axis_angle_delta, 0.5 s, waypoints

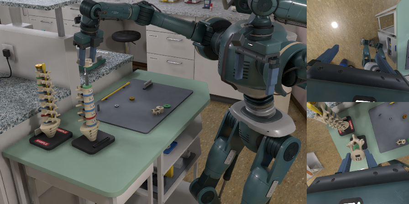R 585 -298 1175, 10 -21 -97, -90 -43 0, 41. L 323 334 1261, 0 0 -100, 0 -100 0, 110. Base. Camera 954 999 1639, -40 -80 -44, -89 46 -2

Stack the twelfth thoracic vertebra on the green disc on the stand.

right position: 1.0 -0.2 -1.1; rotation: -0.35 -0.93 0.08 0.4; gripper: 3.7
base: 0.0 0.0 0.0
